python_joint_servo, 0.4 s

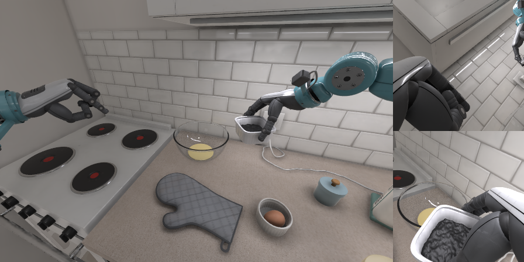R joints 132 53 -113 102 105 -46 50, 547 -166 246, -6 47 -88, 99 13 0, 89, tips 15 -6 124, 20 100 125, 4 96 125. L joints 46 58 -6 110 108 -49 -30, 517 241 311, 51 -58 -63, -33 54 -77, 0, tips 21 -44 80, 17 -48 124, 6 -43 75. Torso joints 298. Base. Head 0 31. Camera 162 1 466, 85 0 -52, 0 -100 0
right.servo_j([2.310, 0.916, -1.969, 1.779, 1.834, -0.811, 0.875])
right.gripper.move(0.089)
right.move_thumb(0.015, -0.006, 0.124)
right.move_index(0.020, 0.100, 0.125)
right.move_middle(0.004, 0.096, 0.125)
left.servo_j([0.803, 1.006, -0.102, 1.926, 1.892, -0.860, -0.519])
left.gripper.move(0.000)
left.move_thumb(0.021, -0.044, 0.080)
left.move_index(0.017, -0.048, 0.124)
left.move_middle(0.006, -0.043, 0.075)
torso.move(0.298)
base.move(0.000, 0.000, 0.000)
head.move(0.002, 0.548)

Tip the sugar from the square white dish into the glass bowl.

right.servo_j([2.312, 0.920, -1.968, 1.781, 1.835, -0.812, 0.873])
right.gripper.move(0.073)
right.move_thumb(0.015, 0.031, 0.125)
right.move_index(0.020, 0.078, 0.127)
right.move_middle(0.005, 0.077, 0.123)
left.servo_j([0.803, 1.007, -0.102, 1.930, 1.890, -0.858, -0.515])
left.move_thumb(0.021, -0.044, 0.081)
left.move_index(0.017, -0.048, 0.125)
left.move_middle(0.006, -0.044, 0.074)
base.move(0.025, 0.082, 0.029)
